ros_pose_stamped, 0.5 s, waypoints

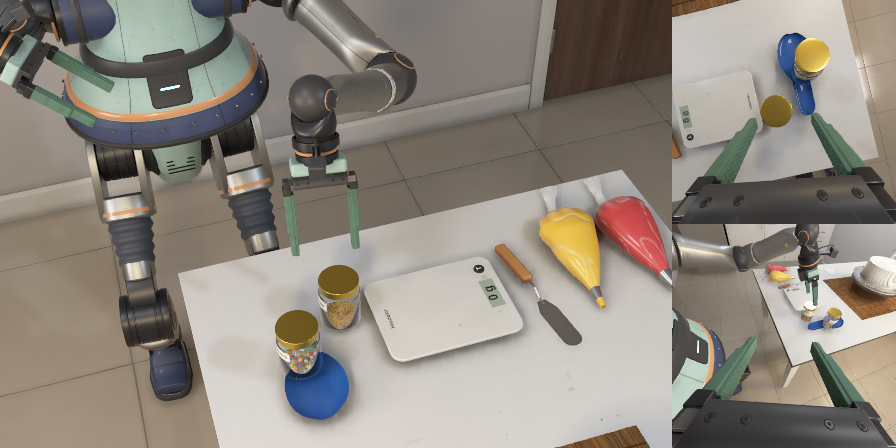R 306 -122 312, 34 76 -55, 92 -40 2, 80. L 561 164 154, 36 -6 -93, -14 -99 1, 80. Camera 1558 -74 1182, -70 18 -69, 28 96 -4
right_pose: {position: {x: 0.3057, y: -0.1220, z: 0.3120}, orientation: {x: -0.734, y: -0.488, z: -0.400, w: 0.252}}
right_gripper: {position: 0.0800}
left_pose: {position: {x: 0.5609, y: 0.1635, z: 0.1537}, orientation: {x: 0.981, y: -0.069, z: 0.183, w: 0.017}}
left_gripper: {position: 0.0800}

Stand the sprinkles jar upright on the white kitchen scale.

right_pose: {position: {x: 0.3057, y: -0.1221, z: 0.3121}, orientation: {x: -0.734, y: -0.488, z: -0.400, w: 0.252}}
left_pose: {position: {x: 0.6360, y: 0.0966, z: 0.1435}, orientation: {x: 0.974, y: -0.104, z: 0.198, w: 0.026}}
